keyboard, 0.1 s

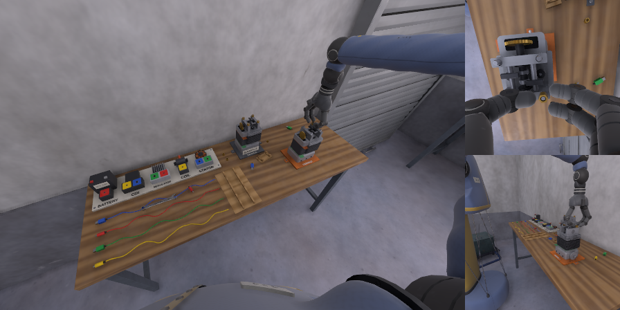R 431 582 755, 0 100 0, -26 0 97, 18, tips 0 -21 159, 15 19 160, -15 20 160. Base. Head -4 47. Camera 795, 0 74 67, 100 0 0

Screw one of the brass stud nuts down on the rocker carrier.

> q11 x1
